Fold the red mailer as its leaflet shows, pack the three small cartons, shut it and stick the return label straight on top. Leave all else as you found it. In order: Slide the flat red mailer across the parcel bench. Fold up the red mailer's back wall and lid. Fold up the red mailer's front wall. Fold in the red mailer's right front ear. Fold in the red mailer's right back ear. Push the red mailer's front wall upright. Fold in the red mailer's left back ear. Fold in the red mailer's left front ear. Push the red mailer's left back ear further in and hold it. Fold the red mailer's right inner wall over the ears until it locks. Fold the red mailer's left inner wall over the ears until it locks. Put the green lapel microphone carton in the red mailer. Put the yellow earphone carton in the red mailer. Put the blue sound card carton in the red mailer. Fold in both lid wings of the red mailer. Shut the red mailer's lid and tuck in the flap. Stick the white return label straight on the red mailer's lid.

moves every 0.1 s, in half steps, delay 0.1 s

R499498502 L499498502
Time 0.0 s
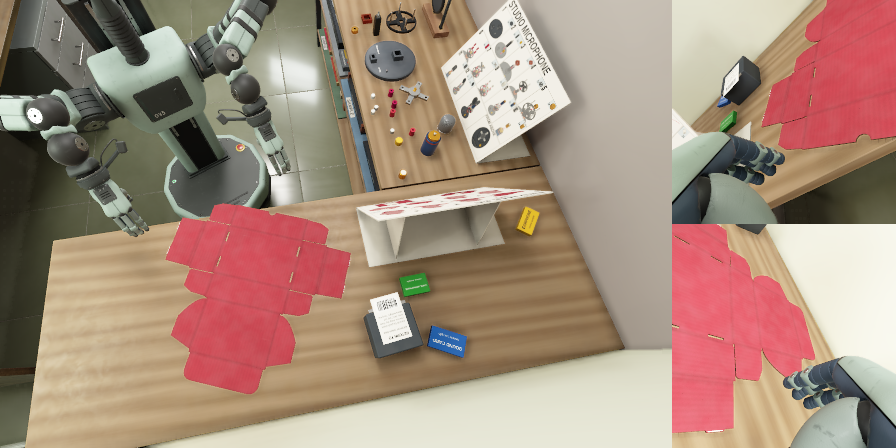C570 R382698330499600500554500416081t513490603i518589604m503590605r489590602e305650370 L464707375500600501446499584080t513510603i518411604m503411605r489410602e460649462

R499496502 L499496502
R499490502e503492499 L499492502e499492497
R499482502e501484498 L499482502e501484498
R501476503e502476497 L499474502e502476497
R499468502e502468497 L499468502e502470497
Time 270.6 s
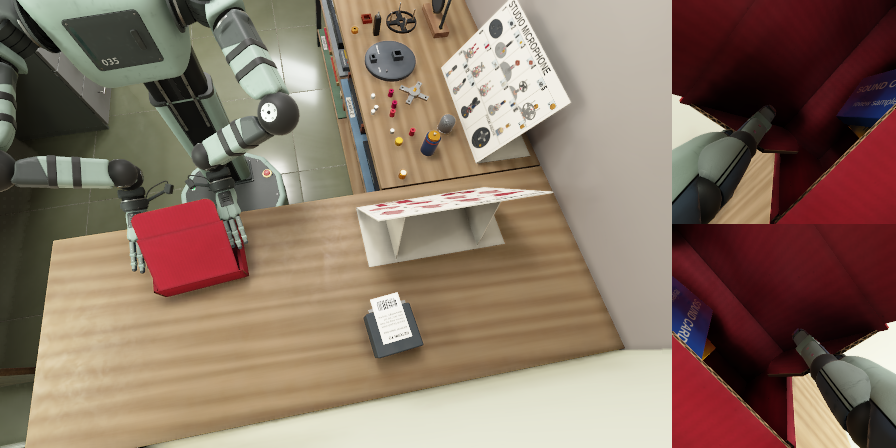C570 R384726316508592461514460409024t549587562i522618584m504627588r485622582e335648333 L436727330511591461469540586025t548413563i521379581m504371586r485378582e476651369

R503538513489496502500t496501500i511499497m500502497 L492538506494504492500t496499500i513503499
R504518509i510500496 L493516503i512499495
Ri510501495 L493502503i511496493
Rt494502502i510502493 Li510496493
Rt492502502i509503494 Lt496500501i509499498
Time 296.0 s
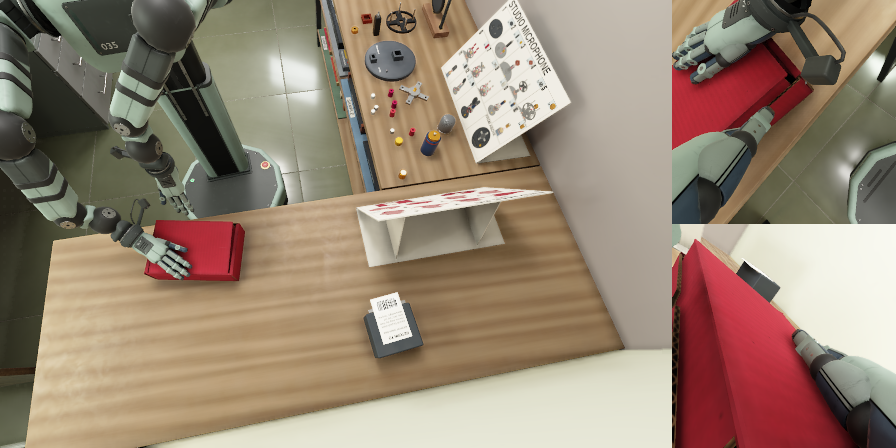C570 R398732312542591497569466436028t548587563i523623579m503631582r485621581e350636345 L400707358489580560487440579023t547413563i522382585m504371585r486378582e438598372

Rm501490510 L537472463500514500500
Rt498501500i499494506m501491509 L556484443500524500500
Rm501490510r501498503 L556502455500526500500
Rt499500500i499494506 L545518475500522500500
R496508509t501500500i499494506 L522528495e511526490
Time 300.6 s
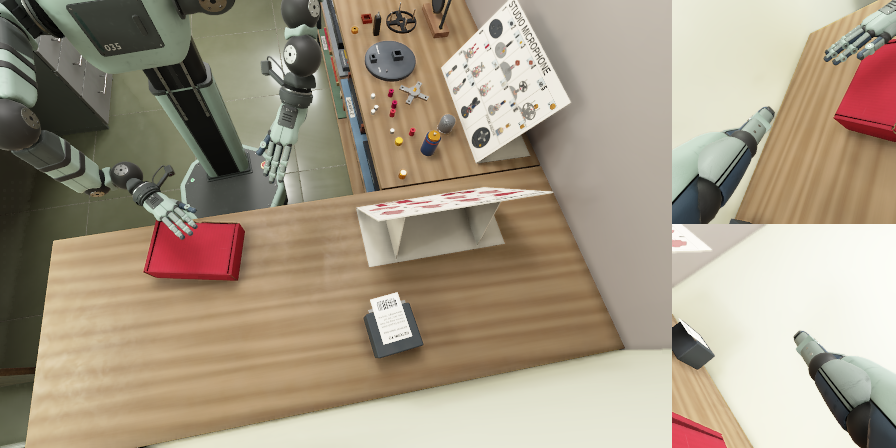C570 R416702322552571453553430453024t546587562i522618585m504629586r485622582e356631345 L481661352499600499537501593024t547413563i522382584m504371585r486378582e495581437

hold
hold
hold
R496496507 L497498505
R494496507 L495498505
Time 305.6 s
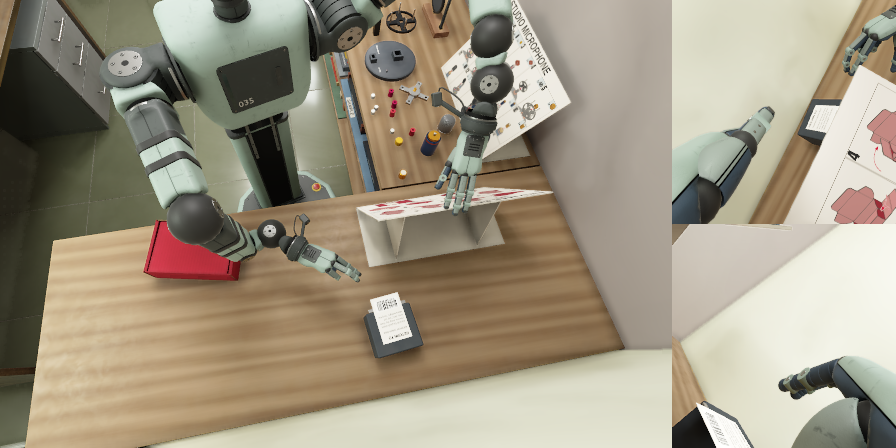C570 R514706292565567463558425467077t514495604i520582606m505587605r491534556e442641300 L570661333500600500518500598024t547413563i522382584m504371585r486378582e567581420

R528566482485502475500t500511500i500496498m500489500e478632558
R547544475491502485500t500511500i500495499m500489500e501588555
R549524474496500494500t500512500i500493499m500489500e512548541
R527508484t500505500i500490500m500489500
Rt500503500i500489500m500495500
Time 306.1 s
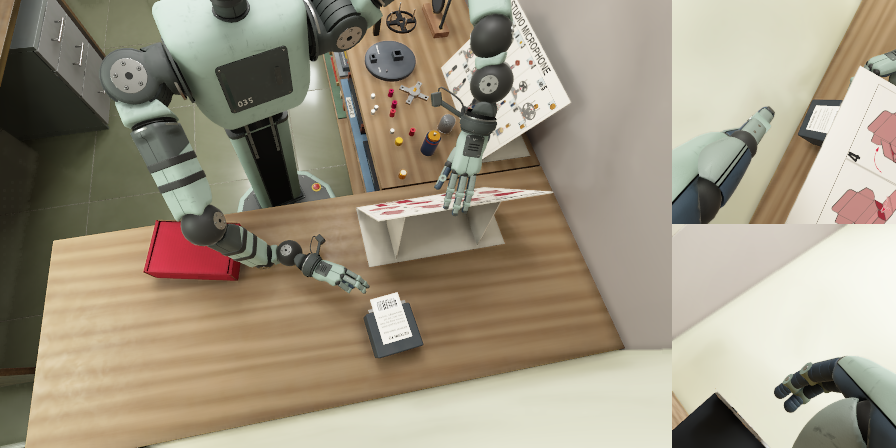C570 R523720285575550456543413475047t513512604i520572605m505570605r491534555e436671312 L570661333500600500518500598024t547413563i522382584m504371585r486378582e567581420

Rt500503500i500495500m500495500
Ri500495500m500496500
Rt500501500i500499500m500499500
Rt501509498i499494499m500495498r500500499
R500498500t500501500i500499500m500499500r501500500
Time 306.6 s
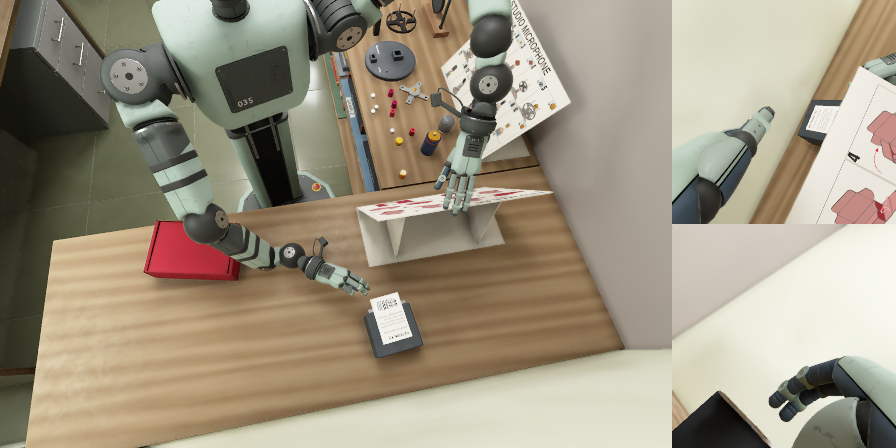C570 R524720285575550456543413475033t513516604i520562605m505562605r491534555e437671313 L569661333500600500518500598024t547413563i522382584m504371585r486378582e567581420

Rt500506499i500497499m500496499r500500499
Rt499497501i501502501m500501501r500500501
hold
hold
R510498493
R522498486
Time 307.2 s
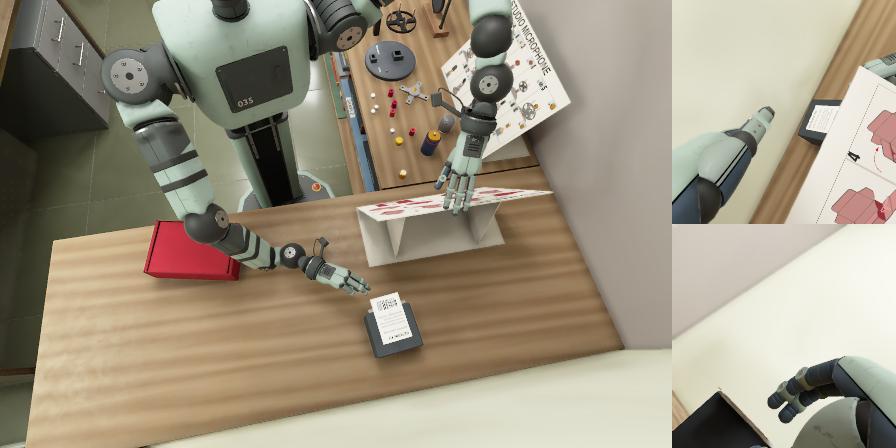C570 R525720284575550456543413475030t512518604i520561606m505561605r492534556e437671313 L569661333500600500518500598024t547413563i522382584m504371585r486378582e567581420

R529498485
R530498483500502500500
R527498484
R523498484
R521498488
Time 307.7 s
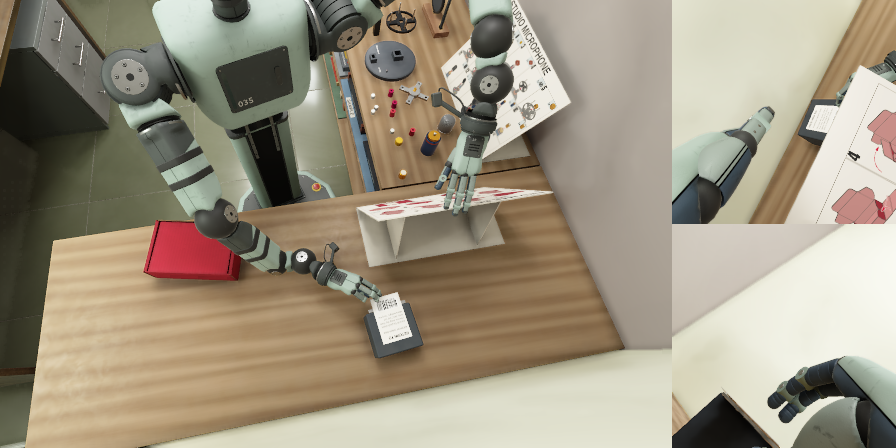C570 R532720280574550456543413474031t512518605i520561606m505561605r492534556e442673316 L570661333500600500518500598024t547413563i522382584m504371585r486378582e567581420

R518498490
R509498495
hold
hold
R497496501
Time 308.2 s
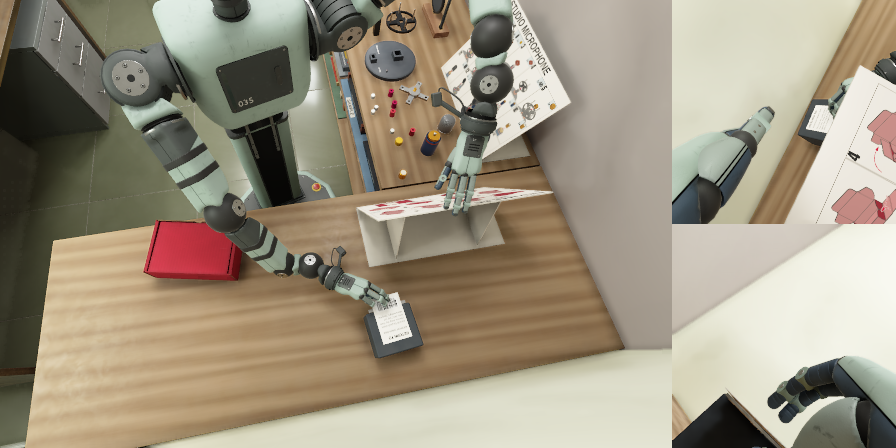C570 R536720277574550456543413474031t512518605i520561606m505561605r492534556e445675320 L570661333500600500518500598024t547413563i522382584m504371585r486378582e567581420

Rt500502500i500497500m500498500
Rt500506500i500493500m500495500
hold
Rt500505500i499493500m500495500
Rt500504500i499493500m500495500
Rt500504500i500493499m500495500
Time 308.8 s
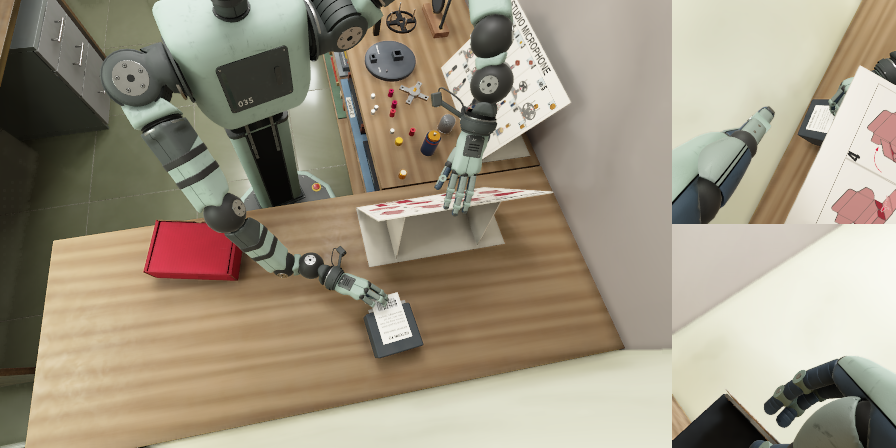C570 R537720277574550456543413474019t512523605i520555606m505556605r492534556e445675320 L570661333500600500518500598024t547413563i522382584m504371585r486378582e567581420

Rt500504500i500493499m500495500
Rt500505500i500494500m500495500
Rt500505500i500495500m500495500
Rt500505500i500495500m500495500
Rt500505500m500495500
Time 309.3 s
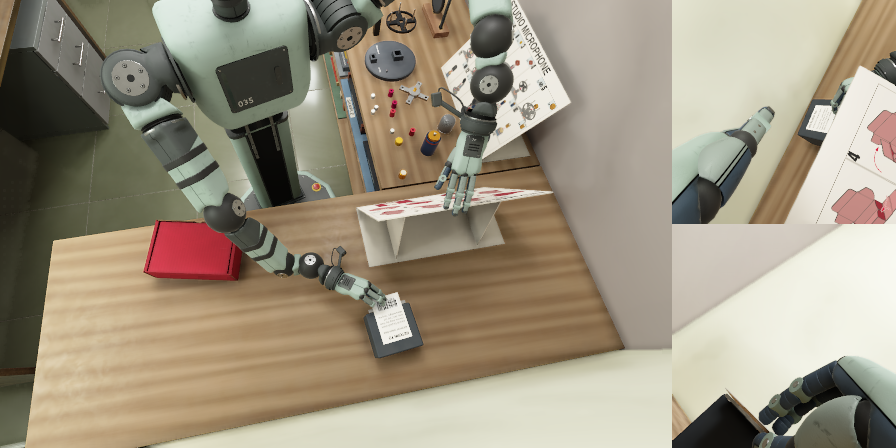C570 R537720277574550456543413474004t513530605i520545606m505548605r492534556e445675320 L569661333500600500518500598024t547413563i522382584m504371585r486378582e567581420

Rt500501500i500498500
Rt501506497i499496498m500498498r500500499
Rt501512495i498494497m500497497r500500497
Rt502516494i498493497m500495497
Rt501514495m500496498
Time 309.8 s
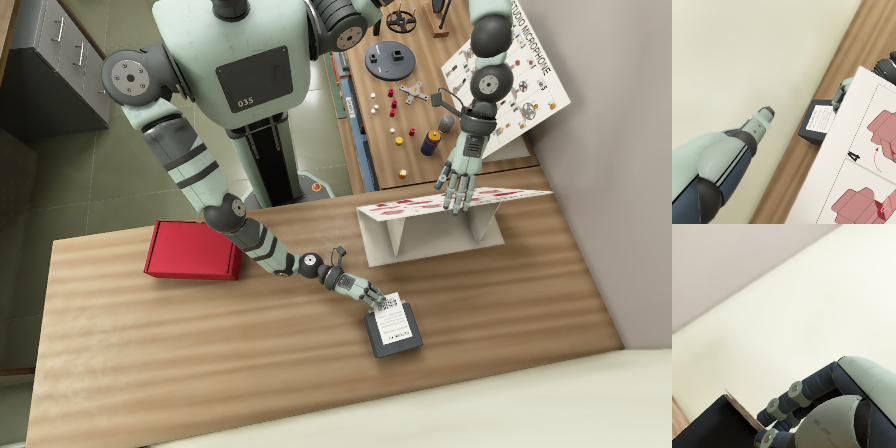C570 R537720277574550456543413474000t513532604i520543605m505544604r492534555e445675320 L570661333500600500518500598024t547413563i522382584m504371585r486378582e567581420

Rr500500498
Ri497492497r500500498
Rr500500498
hold
Rt502513495r500500498
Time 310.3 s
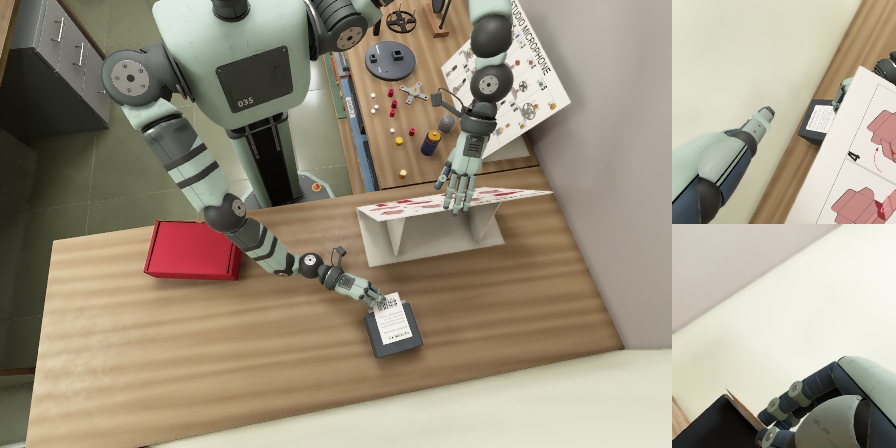C570 R537720277574550456543413474000t512533604i520543606m505544604r492534551e445675320 L569661333500600500518500598024t547413563i522382584m504371585r486378582e567581420

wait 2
Rr500501498
hold
R495498502
hold
Rr500501499
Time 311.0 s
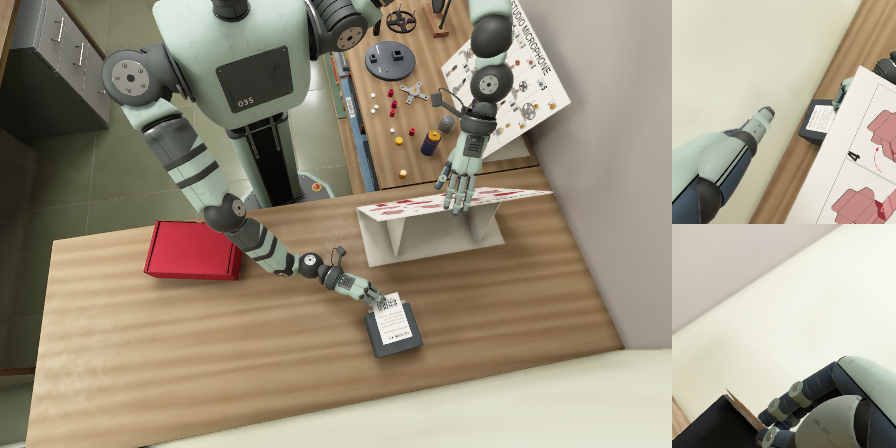C570 R536720277574550456543413474000t512533604i519543606m505544604r492535548e445675320 L570661333500600500518500598024t547413563i522382584m504371585r486378582e567581420

R496498500
hold
hold
R496490505
R495482506
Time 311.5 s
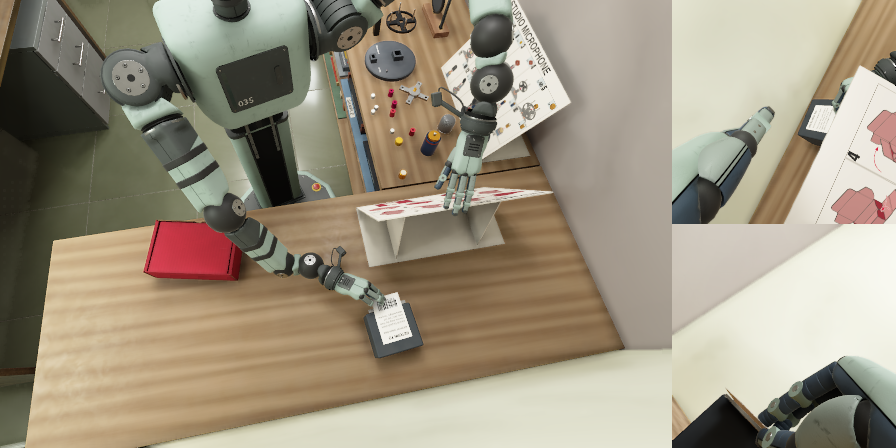C570 R536720277574550456543413474000t512533604i520543606m506544604r492536547e445675320 L570661333500600500518500598024t547413563i522382584m504371585r486378582e567581420

R492474512
R493468516
R491458524t502509497r500501500
R490452533
R489442539
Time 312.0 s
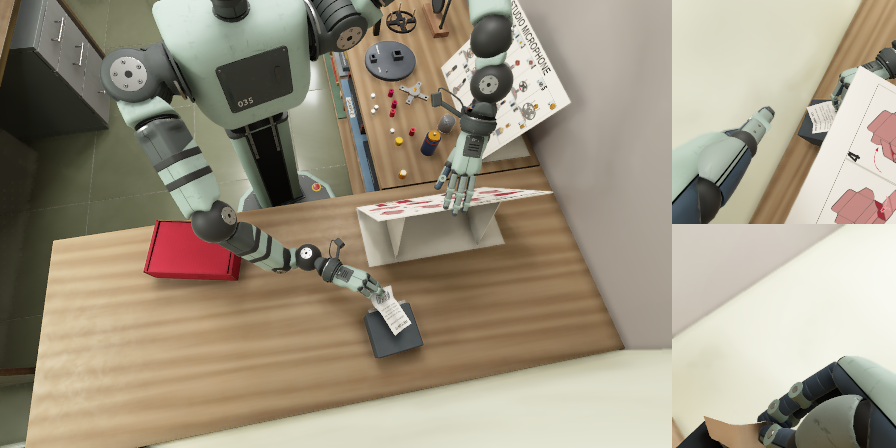C570 R535712282574550456543414474000t513536603i519542605m506544604r492536547e443667312 L569661333500600500518500598024t547413563i522382584m504371585r486378582e567581420

R488430541
R490424531e491446467
R492428518
R496456509
R497484503
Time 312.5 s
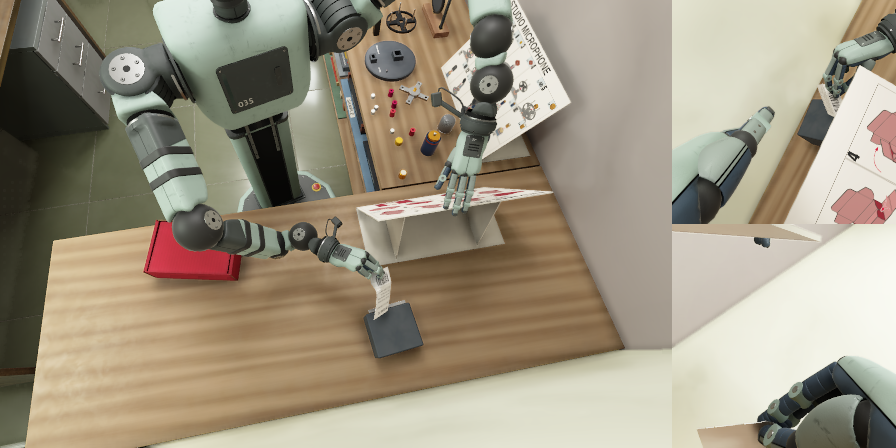C570 R533694289574550455543413474000t513535603i519542605m506544604r492537547e440652303 L569661333500600500518500598024t547413563i522382584m504371585r486378582e567581420

hold
hold
B500500499
B497499493
B492496480
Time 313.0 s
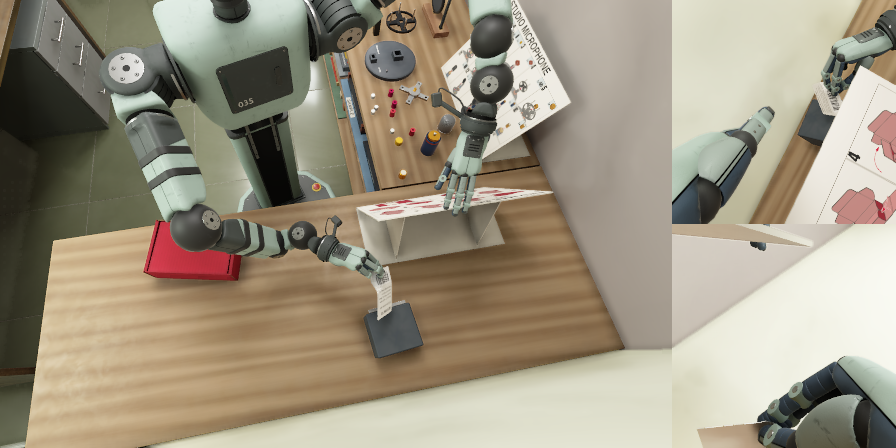C570 R533693289574550455543413474000t513535603i519542605m506544604r492537547e440651302 L569661333500600500518500598024t547413563i522382584m504371585r486378582e567581420

B487493466
B482492454
B478490443
R497498503 B475489435
B473488429
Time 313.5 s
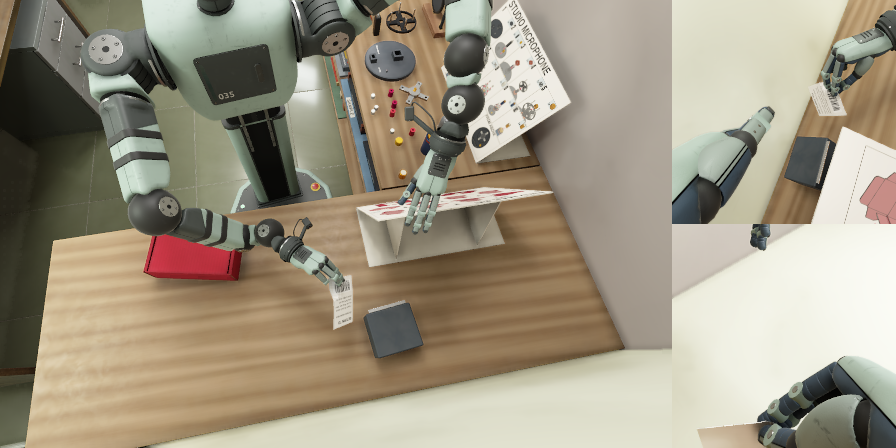C570 R505693285566550444538413468000t513535603i519542605m505544604r492537547e419651311 L548661321500600500534500594024t547413563i522382584m504371585r486378582e561581410

B472488426
B472488428
B473488432
B476489438
B480491446
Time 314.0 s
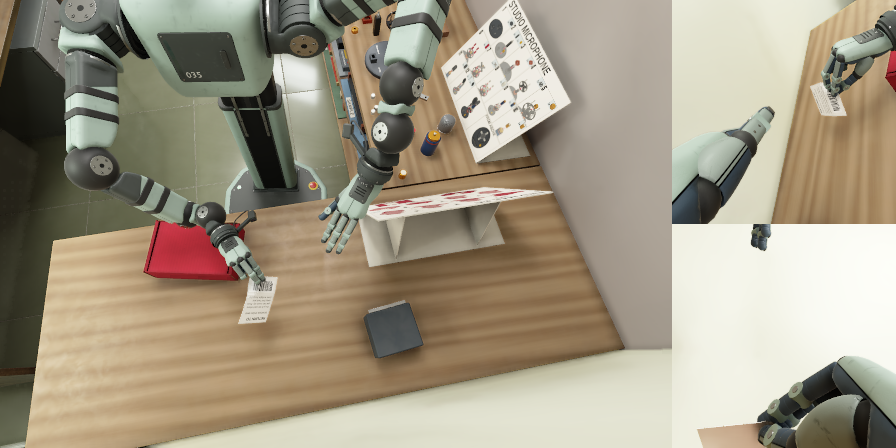C570 R460693287549550428528413459000t513535603i519542605m505544604r492537547e384651335 L511661311500600500558500581024t547413563i522382584m504371585r486378582e548581393

B484493457
R502500500 B489494469
B494497484
hold
hold
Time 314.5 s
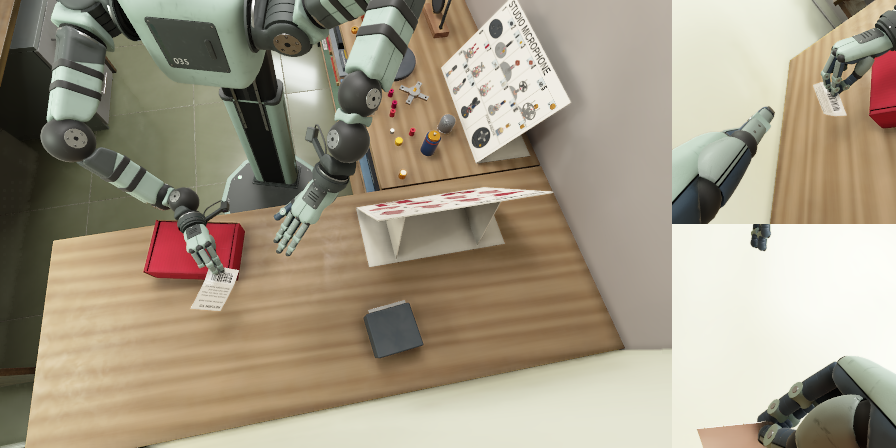C570 R440693292540550423523413455000t513535603i519542605m506544604r492537547e368651352 L493661310500600500567500574024t547413563i522382584m504371585r486378582e538581385

hold
hold
hold
hold
hold
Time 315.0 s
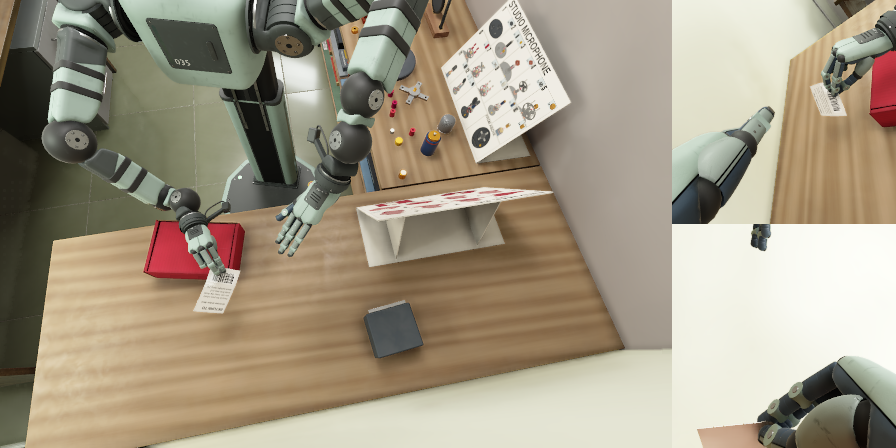C570 R440693292540550423523413455000t513535603i519542605m506544604r492537547e369651352 L494661310500600500567500574024t547413563i522382584m504371585r486378582e538581385

Rt501508497
hold
hold
R471500526500494500500e465504509
R446500551500486500500e426508520
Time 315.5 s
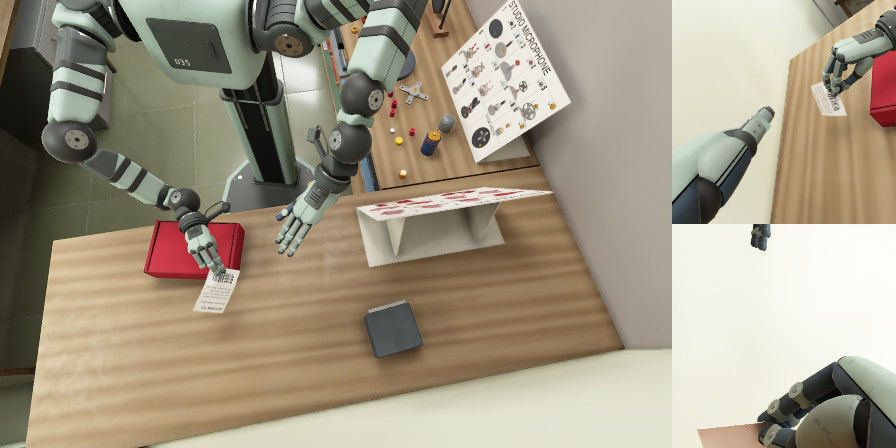C570 R440693293540550423523413456000t512535603i519542605m506544604r492537547e368651352 L494661310500600500567500574024t547413563i522382584m504371585r486378582e538581385

R435500559500484500500e415508527
R435500559500484498500e418508533
R439500558500484498500e418504539
R441502556500484500500e417500545
R441502556500484500500e422500551
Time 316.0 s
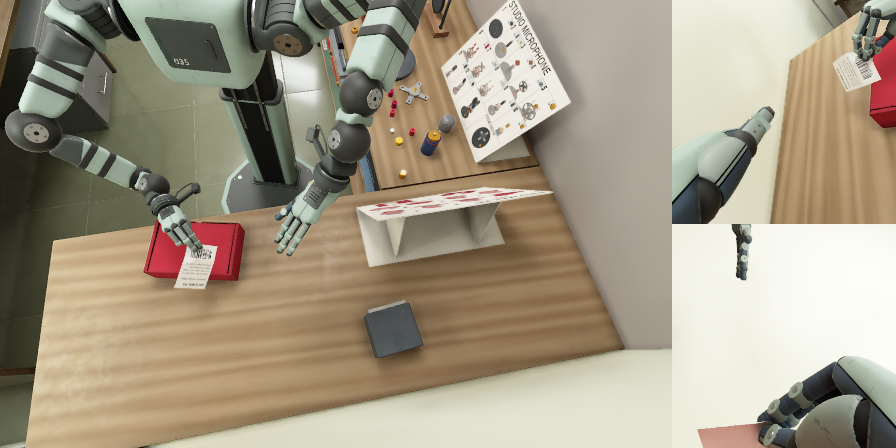C570 R423694308551550430529413459000t512535603i519542605m506544604r492537547e347652360 L494661310500600500567500574024t547413563i522382584m504371585r486378582e538581385

R443506556500484500500e428500554 L494504503
R452528547500488500500e455512542 L470534500498506502500
R464548535500492500500e480532535 L445566495495514505500
R475548525e488536532 L434582492495516507500
R481536521e491528525 L433582497495516507500
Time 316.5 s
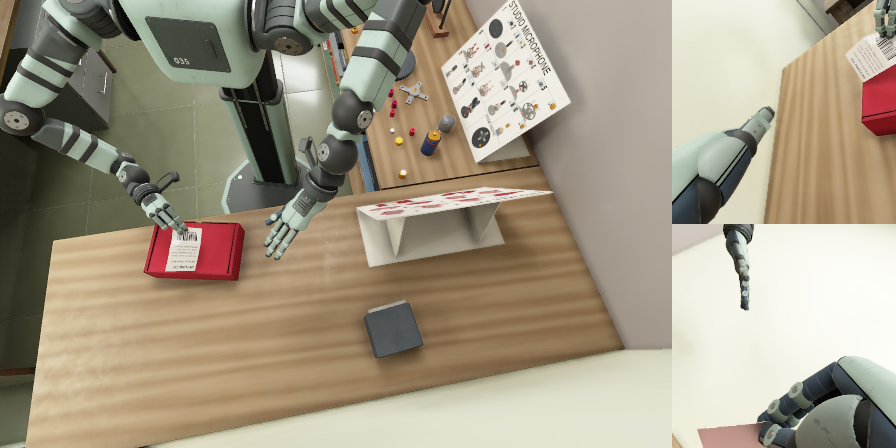C570 R411701320558550436534414463000t512535603i519542605m505544604r492537547e332655372 L486671309498600498572503569024t547413563i522382584m504371585r486378582e538584379

R483530520e491524525 L432580507495516507500
R483528522e491524527 L431578515495516507500
R483530522e497524523 L430578521493516507500
R483532520e499526522 L431578525493514507500
R486530516e499526524 L432578523495514507500
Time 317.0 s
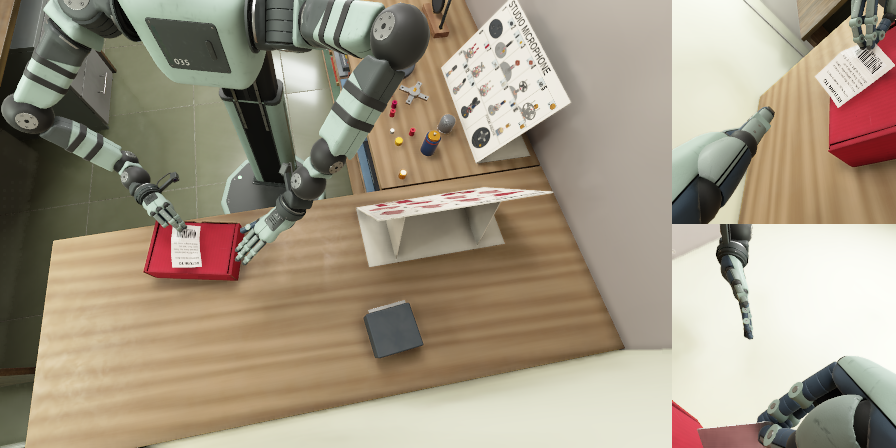C570 R406710325558550436534414463000t512535603i519542605m505544604r492537547e329662380 L467693311491599494581510558024t547413563i522382584m504371585r486378582e532596360

R490526513e501522520 L432580517495516507500
R491522511 L431580513495516507500
R493518509 L437576512495514507500
R497510506 L463546509497508504500
R499506504 L487514506
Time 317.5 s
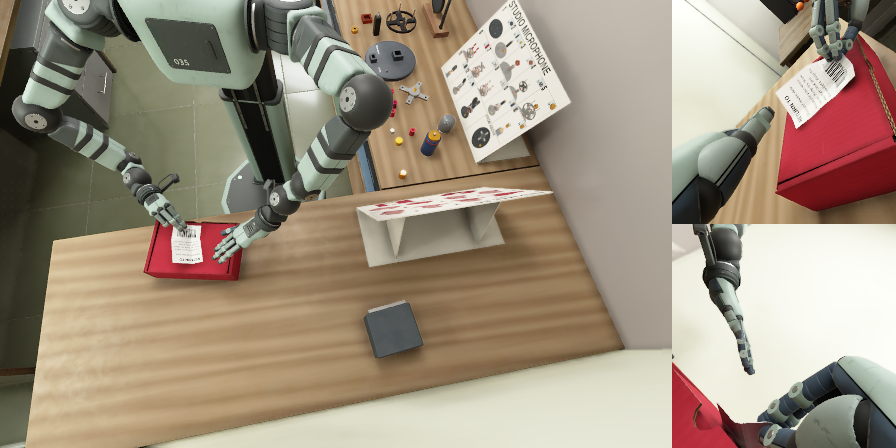C570 R404716328558550436533413463000t512535603i519542605m506544604r492537547e329667384 L450714315485599492587517546024t547413563i522382584m504371585r486378582e520614344

R501502504 L500498502
hold
R502500502
hold
hold
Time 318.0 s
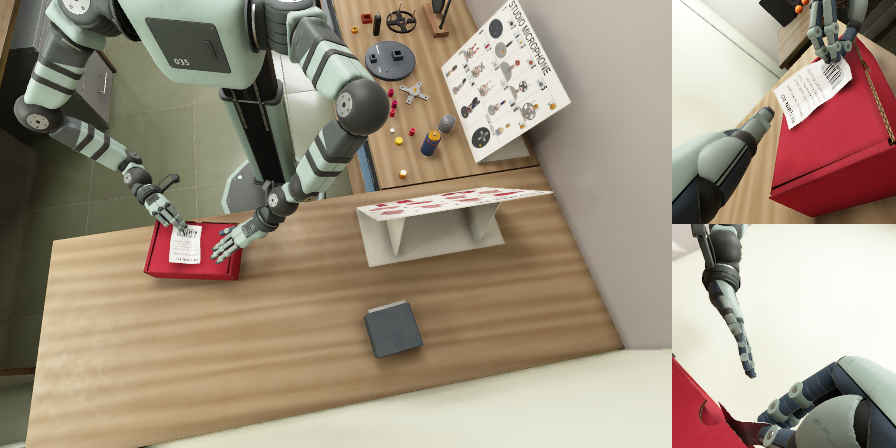C570 R403717328558550436533413463000t512535604i519542605m506544604r492537547e330668384 L449715315485598492587517545024t547413563i522382584m504371585r486378582e519616343

hold
L502500500
L502500498
hold
hold
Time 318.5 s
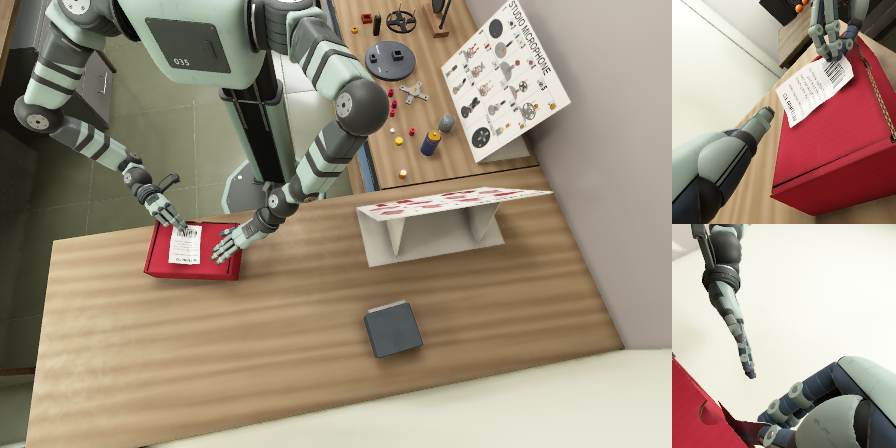C570 R403717328558550436533413463000t512535604i519542605m506544604r492537547e330668384 L449715314485598492587517545024t547413563i522382584m504371585r486378582e519616343

hold
R502490502500502500500
R504484501500508500500
R504488501500514500500e499508510
R506496501500518500500e503520520
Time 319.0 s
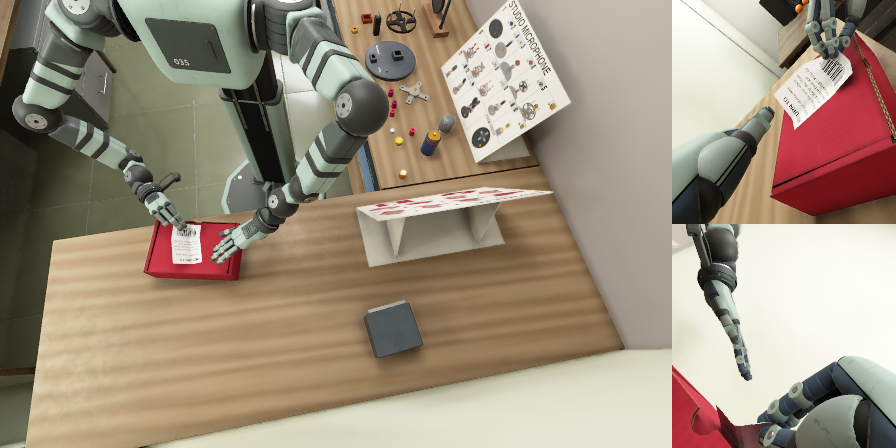C570 R404715328555550433532413461000t512535604i519541605m505544604r492537547e329667384 L449715314485598492587517545024t547413563i522382584m504371585r486378582e519616343

R504506501500512500500
R502512502
R500510502498502500500
hold
hold
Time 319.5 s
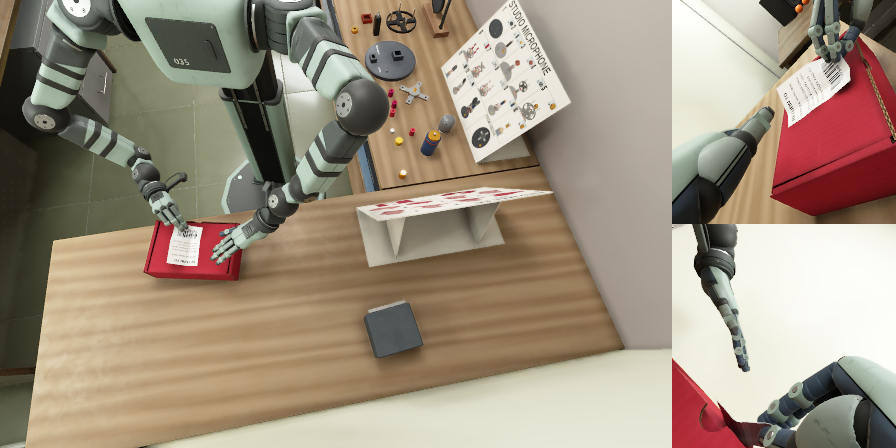C570 R404717328550550429529413459000t512535604i519541605m506544604r492537547e331671387 L449715314485598492587517545024t547413563i522382584m504371585r486378582e519616343

hold
L471510510
L442524516
L430530517
L431530515
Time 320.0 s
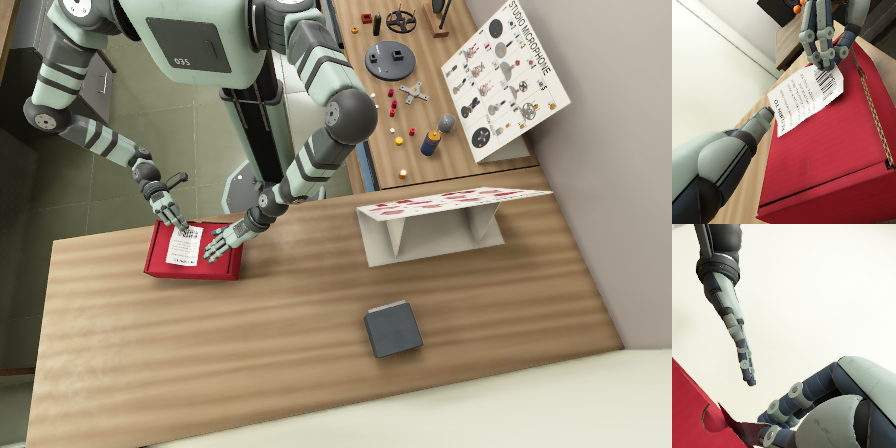C570 R404717328550550429529413459000t512535604i519541605m505544604r492537547e331672387 L441718316485598492587517545024t547413563i522382584m504371585r486378582e514618340

L435534513
L442538508
L464534505
L488526502
L498518502
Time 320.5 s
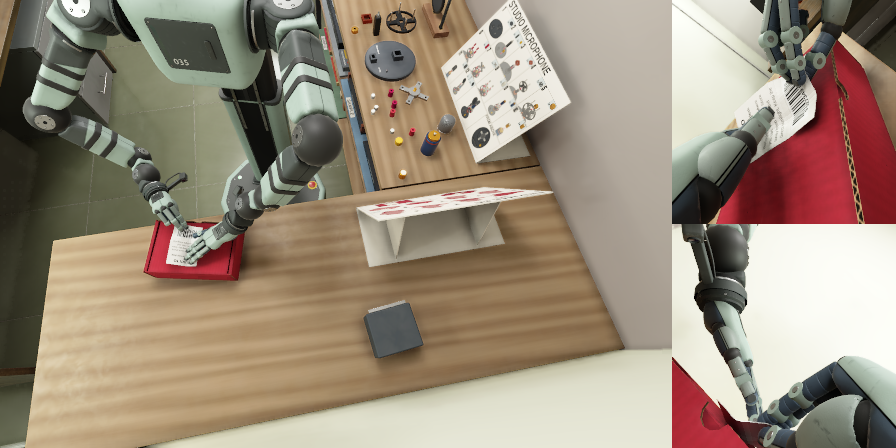C570 R404717328550550429529413459000t512535604i519541605m505544604r492537547e331672387 L427728318485599492587517545024t547413563i522382584m504371585r486378582e499628335

L499516504e498522500
L494510503
L488508502502502500500i501498498
L484506502i501499498m501502502
L484504504i502499498
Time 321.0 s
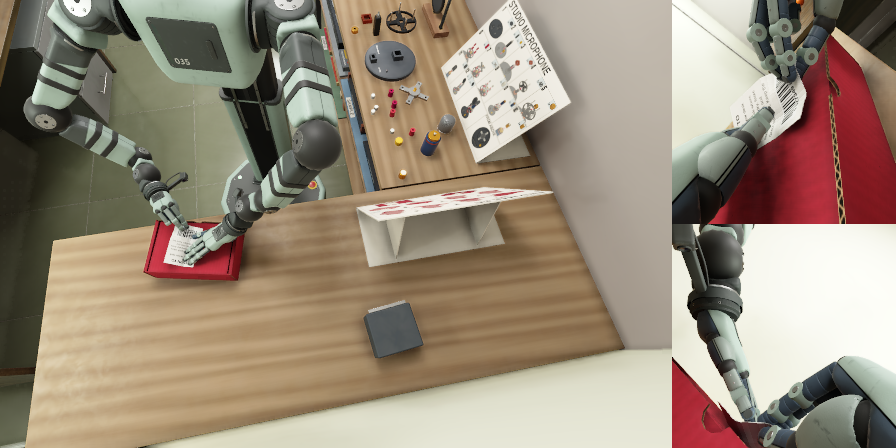C570 R405717328550550429529413459000t512535604i519542605m505544604r492537547e331672387 L425730318483598491587519545026t547413563i521380582m503369583r486378581e498632335

L488504504i502499498m501503503r499501501
Lm501503503
Li503499497m500503504r499501502
Li504499497
L501502504i504499497
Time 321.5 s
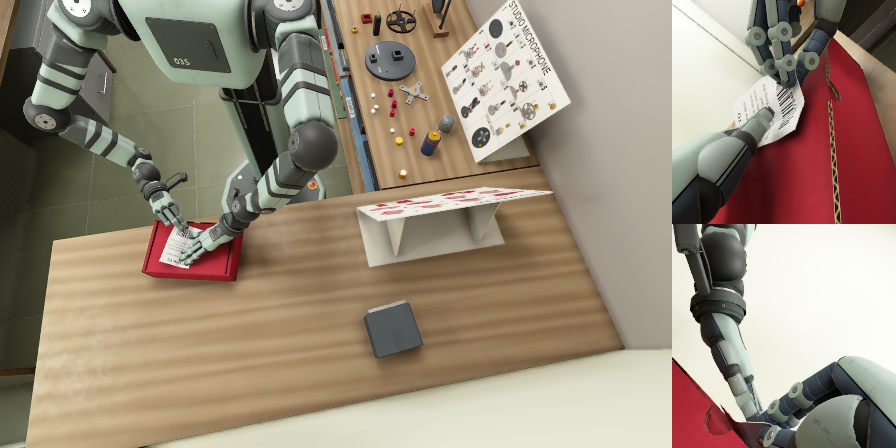C570 R404717328550550429529413459000t512535604i519542605m505544604r492537547e331672387 L423730318483598491587519545025t547413563i521380582m504369584r485377581e497632335

L501498504i504500496m500504504r500501501
L501492504i504499496m501504504r500501501
L503484504i503501497
L508478503i500499499m501503503
L524472501500500498500i498498499m500500501r500497497
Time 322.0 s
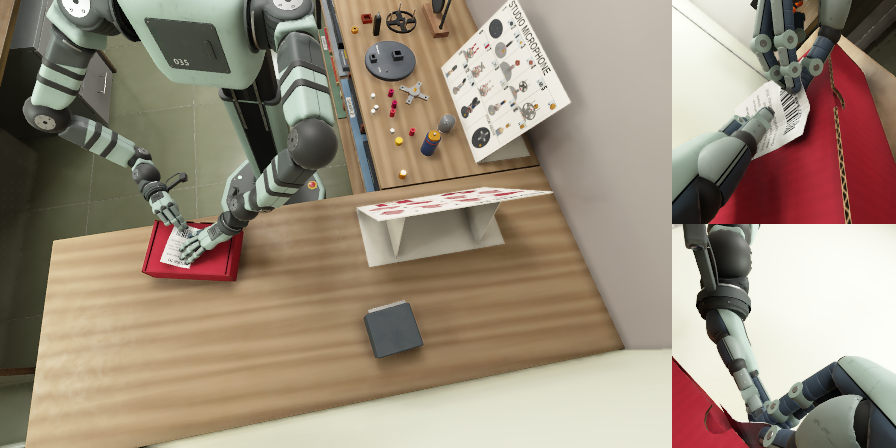C570 R404717328550550429529413459000t512535604i519542605m505544604r492537547e331672387 L424728318484598492588518545024t547413563i525380579m504373587r485380585e497630335

L540468499i498500502m499498498
L554474497i499500502r500497496
L558482498i499502503r500499498
L538492501i499501502r500501500
L512498500
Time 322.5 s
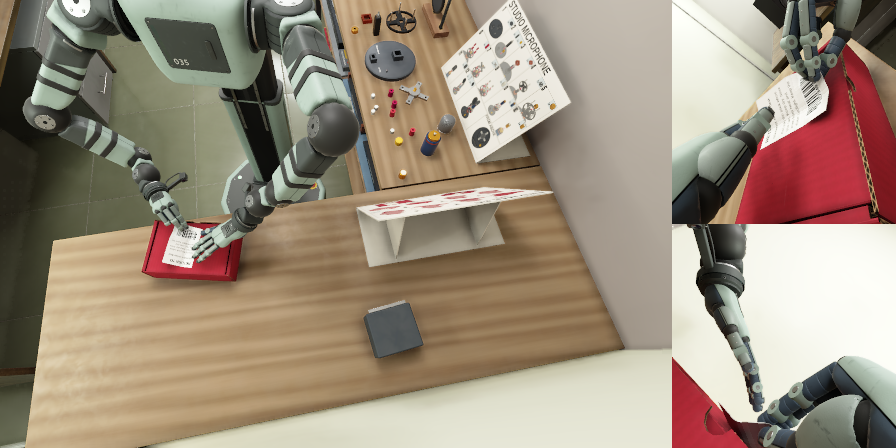C570 R404717328550550429529413459000t512535604i519542605m505544604r492537547e331672387 L435722318485598492587518545025t547413563i523379581m504372586r485378581e506623337

hold
hold
L500498502
hold
R500498502
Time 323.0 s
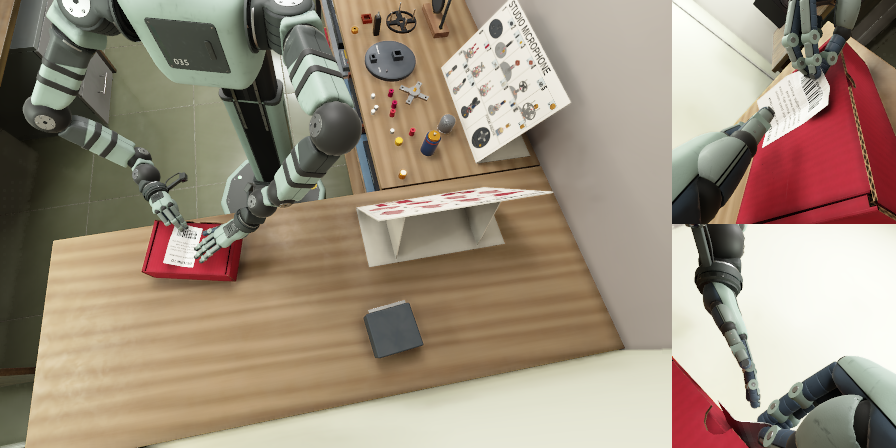C570 R404717328550550429529413459000t512535604i519542605m505544604r492537547e331672387 L436722318485598492588517545025t547413563i522379582m503371586r485379582e507623337

R496496501
R494496501
R494500503e495500509
R496502503e495504511
R498502502
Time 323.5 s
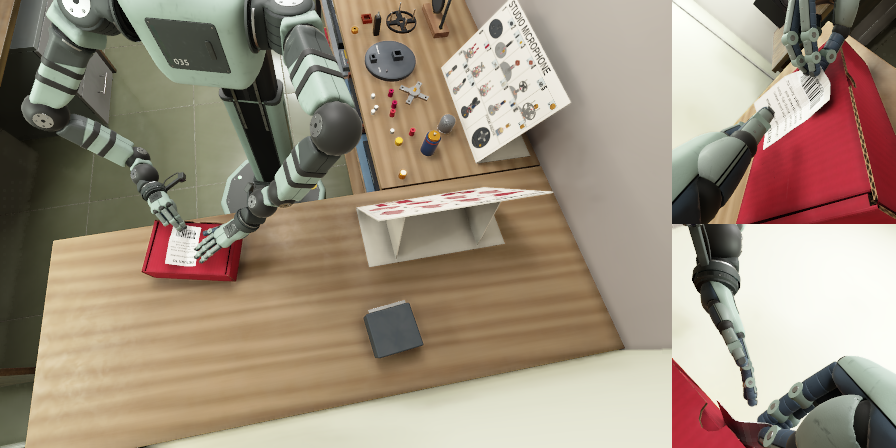C570 R403717328550550429529413459000t512535604i519542605m505544604r492537547e330671388 L436722317485598492588517545025t547413563i522379582m503371586r485379582e507622337

hold
hold
hold
hold
R502500502
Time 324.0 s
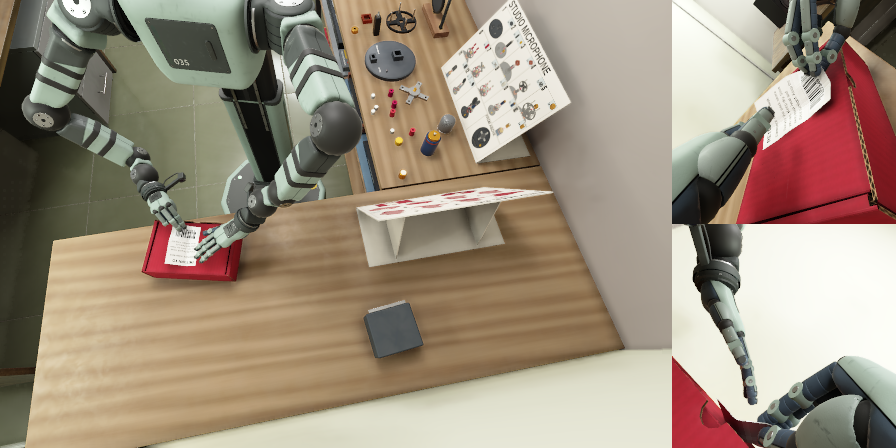C570 R403717328550550429529413459000t512535604i519542605m505544604r492537547e330672389 L436722318485598492588517545025t547413563i522379582m503371586r485379582e507622337

R504500499
R502500500
hold
hold
Re508494499 L476500503500502500500
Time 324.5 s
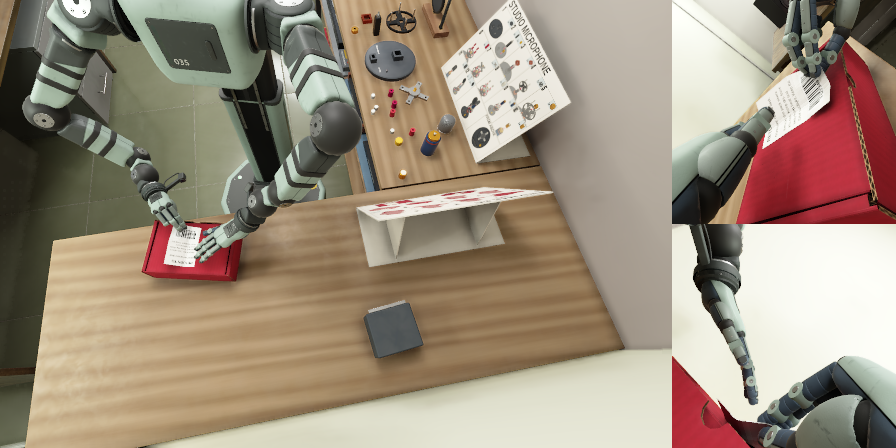C570 R403717328550550429529413459000t512535604i519542605m505544604r492537547e330672389 L436722318485598492588517545025t547413563i522379582m503371586r485379582e507622337

L454502504
L448510505500502500500
Rm499495498 L452518506
L470520504
L490522503
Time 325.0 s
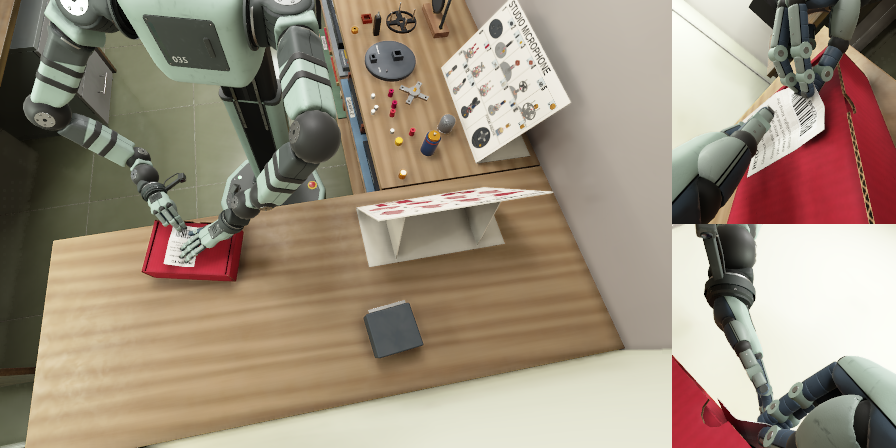C570 R403717328550550429529413459000t512535604i519542605m505544604r492537547e331671389 L425725318485599493588517544025t547413563i522379582m503371586r485379582e498625335

L498520502
L502518502
L502516502
L502516502
Rt502508498m500498499 L502514502
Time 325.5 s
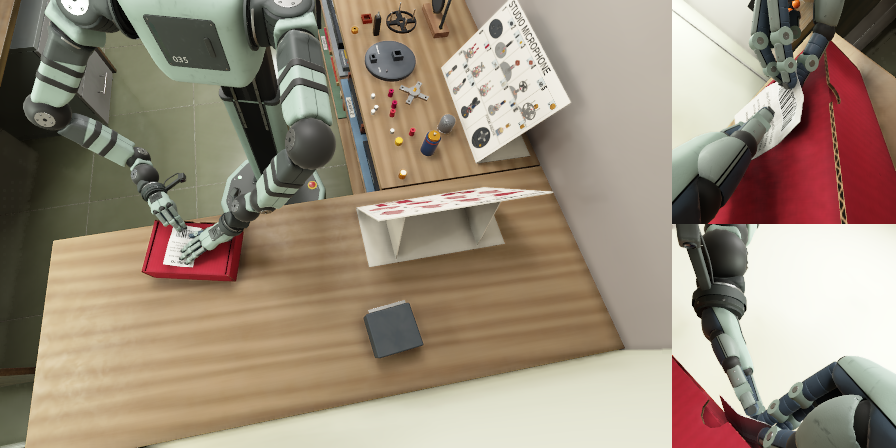C570 R403717328550550429529413459000t512534604i519542605m505543604r492537547e331671389 L424729318484598492588518544026t547413563i522379581m504369583r485379582e496630335

Rt502507498i499495498m500499500 L502512502i501501501
L502510502r500499500
Lr500499500
Rm500500499 Lm499504505r500501501
Lr501502503
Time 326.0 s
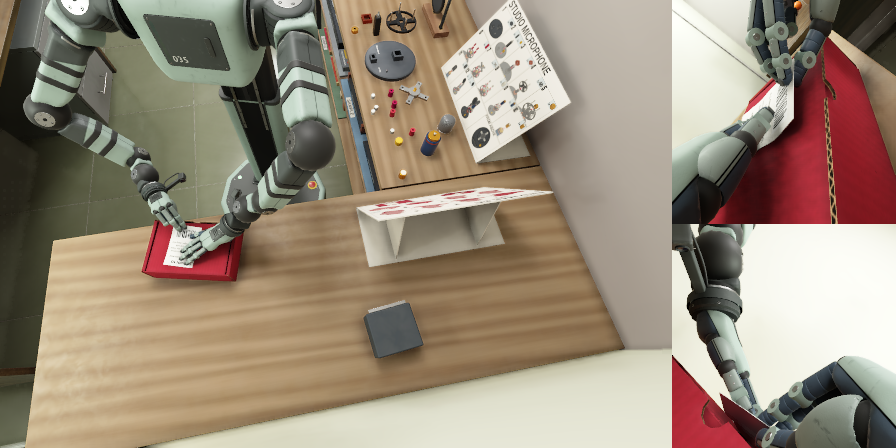C570 R403717328550550429529413459000t513533604i519542605m505542604r492537547e331671389 L424731318483598491588520543027t547413563i522378579m504368582r485376580e496632335

Li501502503
Rt500508497m500498499 L502498502i501503503m499505506
L501490504m499506507r500501501
L501488504m499506507r500501501
L501488504m499506507r500499498
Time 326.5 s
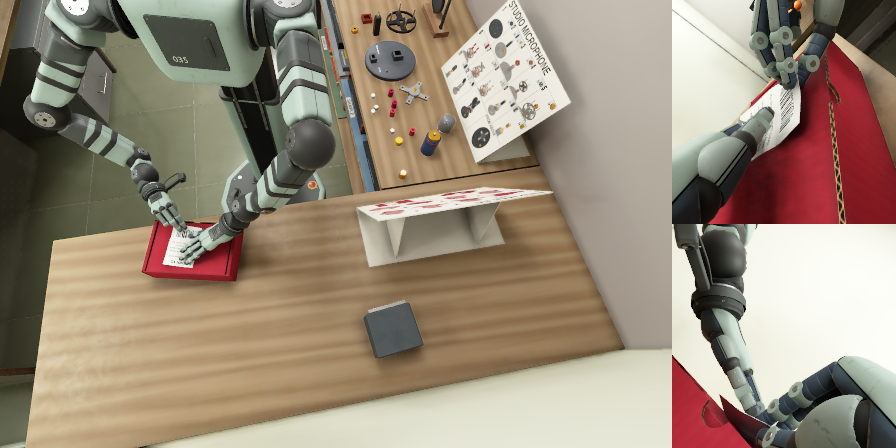C570 R403717328550550429529413459000t512533604i519542605m505542603r492537547e331671389 L424729318483598492588519544025t547413563i523380582m503370585r486379583e496631335

R498498502500496500500 L502492502r500499498
R496500501500492500500 Li499499499
R496500501500490500500
R496500501500492500500 Lm501503503
hold
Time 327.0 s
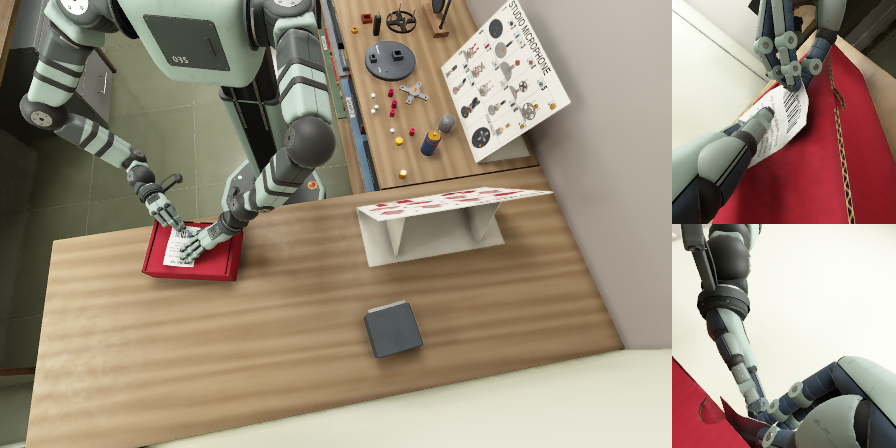C570 R402717328554549432531413461000t512533604i519542605m505542603r492537547e330670388 L424728318484598492588518544023t547413563i522380582m503374589r486380585e496629334

R500498502500498502500 Lm501502502
R500498502
hold
L500502502m501501501
L502506502
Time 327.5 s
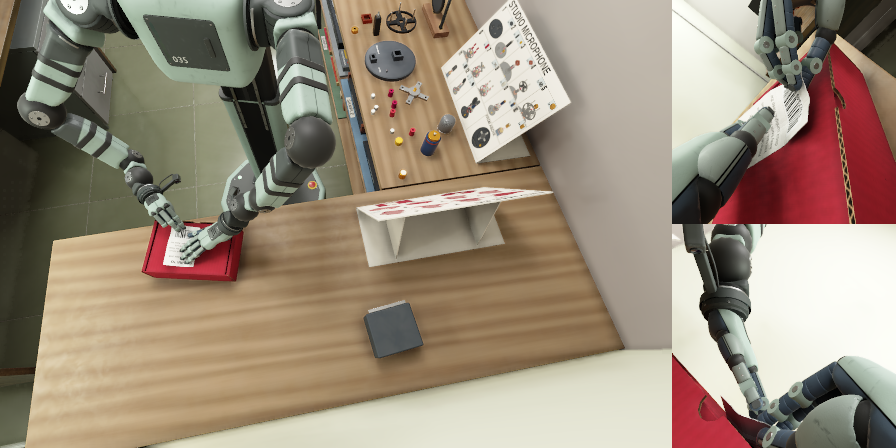C570 R402717328555550433532413461000t512533604i519542605m505542603r492537547e330669388 L424728318484598492588518544023t547413563i522380582m503374589r486380585e496629334

L502510502m501501500
L502514502m501500500
L504516501m501501501
L504516501
L504516501r499499498
